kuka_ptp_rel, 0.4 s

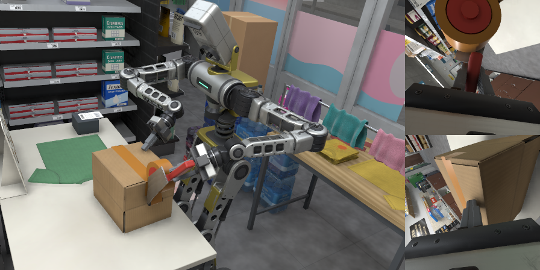R joints 82 10 -103 122 -161 87 16, 404 80 217, 77 31 -56, -57 -7 -82, 0. L joints 95 107 -103 125 -105 18 55, 444 396 300, 89 -23 -39, -9 76 -64, 22. Torso joints 450. Base. Camera 942 1235 956, -51 -73 -46, -85 52 12

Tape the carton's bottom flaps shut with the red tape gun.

R: PTP_REL {A1 -0.05, A2 0.16, A3 -0.08, A4 -0.01, A5 -0.10, A6 -0.16, A7 0.00}
L: PTP_REL {A1 0.23, A2 -0.39, A3 -0.44, A4 0.32, A5 -2.15, A6 0.25, A7 1.72}
L: GRIP(0.0)
